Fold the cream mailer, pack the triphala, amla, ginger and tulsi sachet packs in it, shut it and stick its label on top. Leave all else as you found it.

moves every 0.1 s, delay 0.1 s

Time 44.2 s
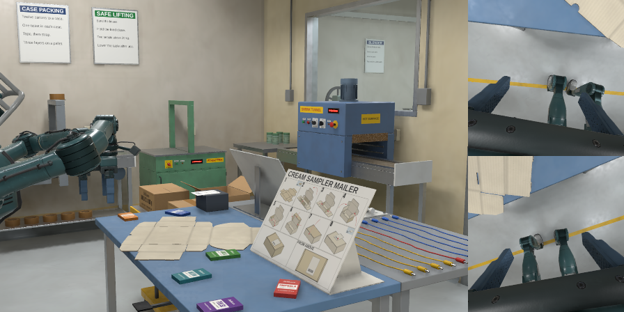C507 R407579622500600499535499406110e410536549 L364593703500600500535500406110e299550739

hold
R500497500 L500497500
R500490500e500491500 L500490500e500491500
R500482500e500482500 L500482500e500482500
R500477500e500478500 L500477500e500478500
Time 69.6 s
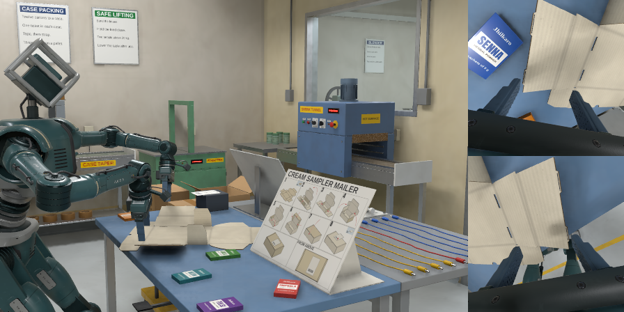C507 R428611648500596530498530405079e386563570 L430611768499596471499471404079e362549813

hold
hold
R482497498496500500500 L483497504504500499500e487493507
R466496500492500500500 L466496505507500499500
R469505518490500500500e515501512 L466505486509500500500
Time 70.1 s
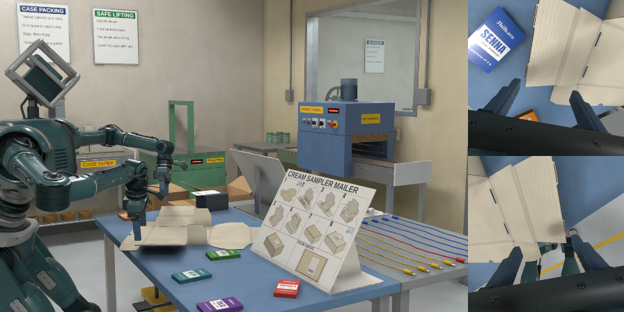C507 R421610647501597524498524403079e385562568 L423609769501597476498476403079e356547816

R482518540489500500500 L477518463511500500500
R494527549490500501500 L490527453510500500500
R499529545493500501500 L495529456507500500500
R500530528496499500500 L497530471
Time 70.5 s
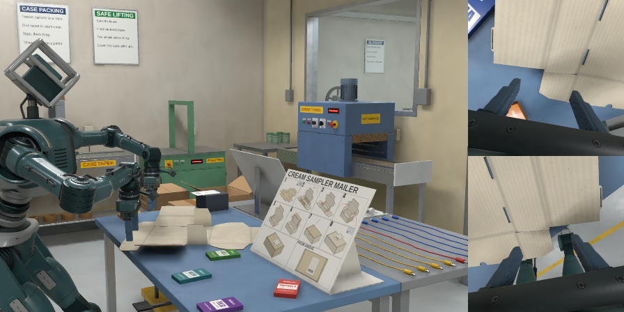C507 R416620666500600510498510400079e400569587 L417620751500600490499490400079e367549811

R500529511 L499530488501500500500
R500522502 L500523498
R500514500 L500513500
R500507500 L500506500
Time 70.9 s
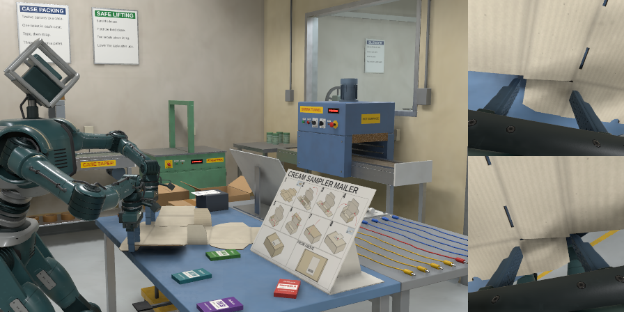C507 R415630669500600509499509400079e401574591 L417629748500600492499492400079e371554808

hold
hold
R500502504 L500502497
R500500507 L500500493
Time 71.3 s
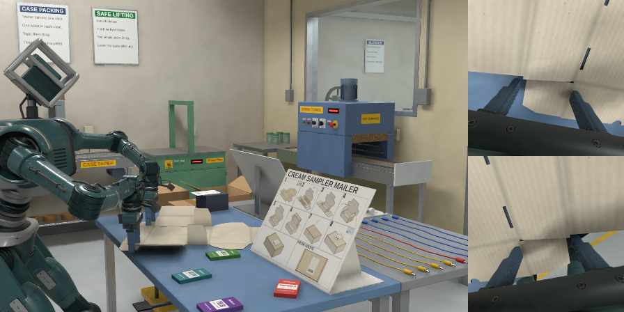C507 R416630669500600507499507400080e401574592 L417629748501600493499493400080e371554808

R500500509 L500499491
R501500507 L500500493
L500500496
hold
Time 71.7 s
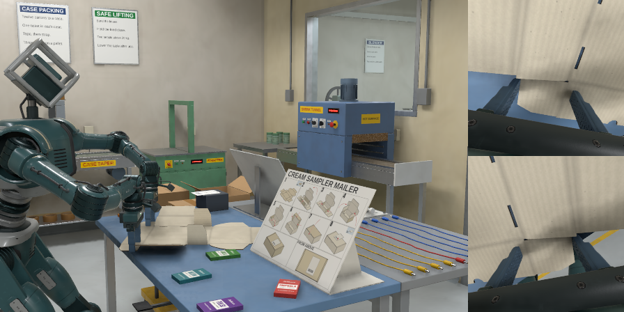C507 R416630671500600507499507400080e402574593 L417629746500600493499493400080e372554807

hold
R500497505504500499500 L500497497497501500500
R500494505505500499500 L500494496495501500500
R500490504508500500500 L499490495492500501500e493493506
R500486505511499500500 L499486495490500501500e490495507
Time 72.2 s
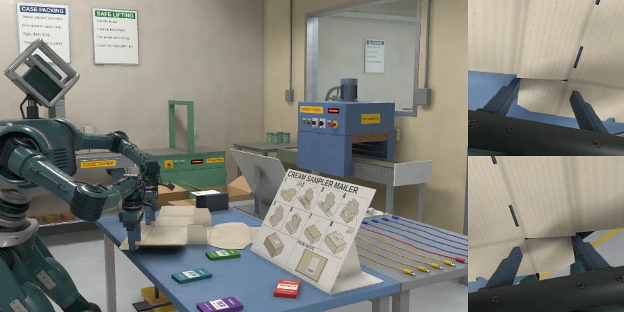C507 R416628671500599512498512401080e401574591 L417627746500599488499488401080e371553808

R500483506513499499500 L500482494488500500500e486498509
R500481507515500499500 L500481493485500500500e484497510
R500480509516500499500 L500481491484501500500
R500481510516499499500 L500481490485501501500
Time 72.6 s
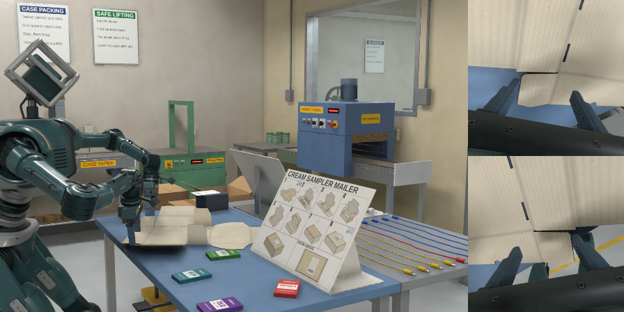C507 R416620672501595530498530405080e396572584 L417619745500595470499470405080e364551812

R500485510514499500500 L499485489486501501500
R500489510512500500500 L499490491488500500500
L499496493
R500501504503499500500 L499501496
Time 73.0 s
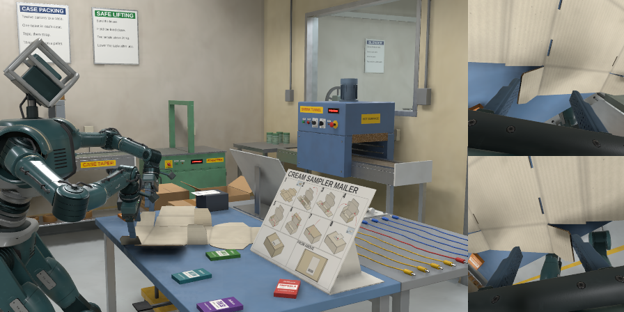C507 R416615674501591542498542409079e393572580 L417614743501591458499458409080e361551814

R500507501498499500500e504499504 L500507499502501501500
R500511498494500500500e506499505 L500512502506500500500
R500512495e499501499 L500513505504500500500
R499512493 L500512507
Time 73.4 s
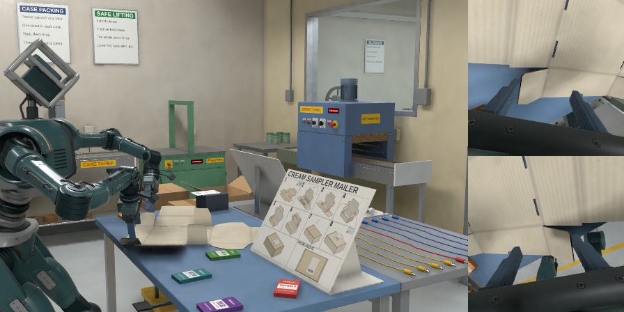C507 R416618672501593536499536407079e395571581 L417618745500593464499464407080e362552813

R499512492 L500512508
R500511492 L500511508498500500500
R500507495 L500507505
hold
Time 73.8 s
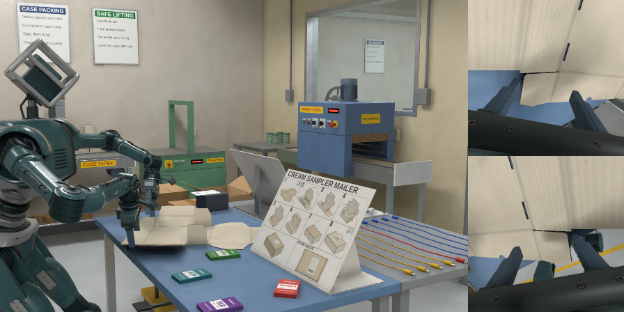C507 R416623670501593537499537407079e392572578 L417622747500593463499463407079e360553814

hold
R500500499
R500501499 L500501500
R500505499502500500500 L500504501498500500500
R500508499504500500500 L500508501497500500500
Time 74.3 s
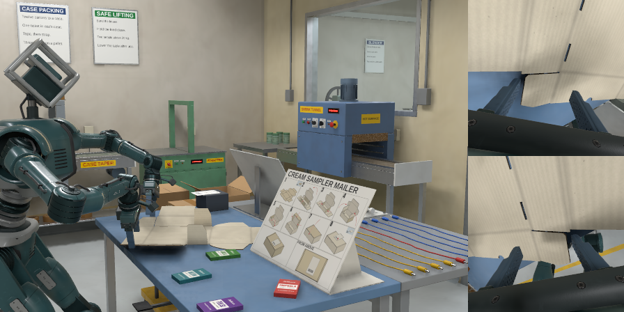C507 R415623669501593538499538407079e391573577 L417622747500593462498462407079e360553814

R500506504504500500500 L500506496497500500500
R501502510503500500500 L499502490497500500500
R501498512504500500500 L499498488495500500500
R501494512506500500496 L500494488494500500496
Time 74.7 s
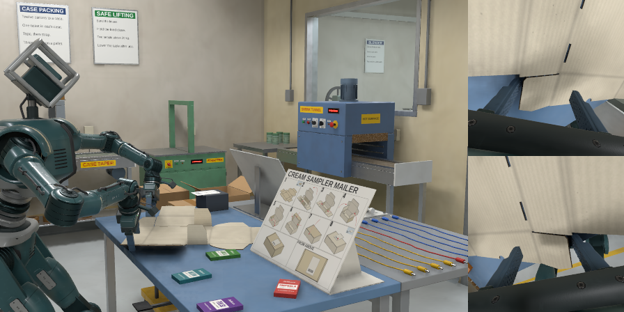C507 R416625672501590543499543410079e390574578 L417624745500590457499457410079e360555814

R500489513 L500489488
R500485514 L499486486
R500483516 L499484485499500501500
R500483518 L499483483
